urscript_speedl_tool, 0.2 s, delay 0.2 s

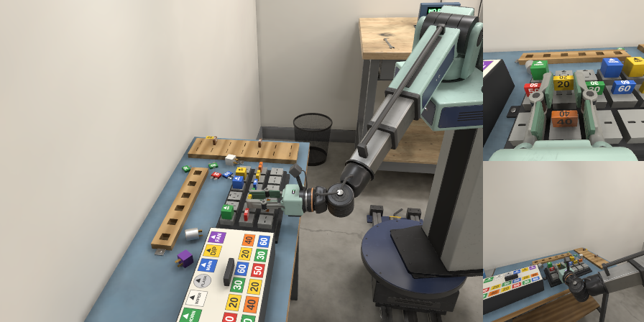R -9 693 875, -97 8 21, 21 0 98, 28. Base. Camera 1588, -3 54 84, 100 6 0

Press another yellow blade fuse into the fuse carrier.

speedl(in_tool([-0.038, 0.000, 0.002, 0.00, -0.06, 0.01]), a=5)
rq_move(255)
set_base([0.000, 0.000, 0.00])
